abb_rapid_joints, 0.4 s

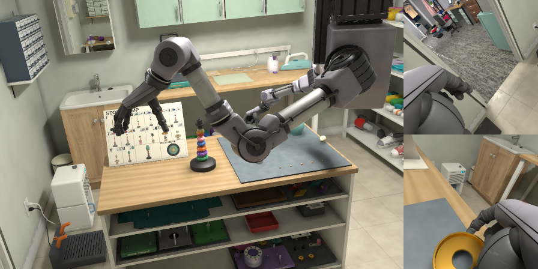R joints -7 52 62 79 -30 1, 387 -662 62, 16 30 -94, 85 -53 -3, 52, tips 14 0 125, 24 89 125, 5 44 71, -11 40 63, -27 38 56. L joints 57 26 95 27 -114 3, 592 425 535, 0 0 -100, -100 0 0, 96, tips 15 12 123, 26 -105 124, 5 -106 125, -16 -106 122, -40 -102 103. Torso joints 801. Base. Camera 254 1270 901, 19 -89 -41, -98 -18 -8
T_ROB_R: MoveAbsJ [-6.7,51.8,62.5,78.8,-30.2,0.8], vmax, fine, tool0;
T_ROB_R: g_MoveTo 51.6;
T_ROB_R: Set_thumb [14.0,-0.4,124.7];
T_ROB_R: Set_index [24.3,88.5,125.5];
T_ROB_R: Set_middle [5.0,43.8,70.8];
T_ROB_R: Set_ring [-11.4,40.1,62.9];
T_ROB_R: Set_little [-27.2,37.9,56.3];
T_ROB_L: MoveAbsJ [56.8,26.5,95.2,27.5,-114.4,2.6], vmax, fine, tool0;
T_ROB_L: g_MoveTo 96.0;
T_ROB_L: Set_thumb [15.0,12.0,123.1];
T_ROB_L: Set_index [25.9,-105.4,124.4];
T_ROB_L: Set_middle [5.0,-106.2,125.3];
T_ROB_L: Set_ring [-16.1,-106.4,121.7];
T_ROB_L: Set_little [-39.7,-102.0,103.2];
Set_torso [800.9];
Set_base [0.0,0.0,0.0];

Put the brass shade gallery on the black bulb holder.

T_ROB_R: MoveAbsJ [-13.6,61.8,86.1,68.8,-38.0,8.2], vmax, fine, tool0;
T_ROB_R: g_MoveTo 36.6;
T_ROB_R: Set_thumb [15.4,10.7,126.1];
T_ROB_R: Set_index [23.3,75.5,124.5];
T_ROB_R: Set_middle [5.0,43.9,65.8];
T_ROB_R: Set_ring [-11.4,40.2,58.7];
T_ROB_R: Set_little [-27.2,38.9,53.1];
T_ROB_L: MoveAbsJ [56.8,26.4,95.2,27.4,-114.4,2.5], vmax, fine, tool0;
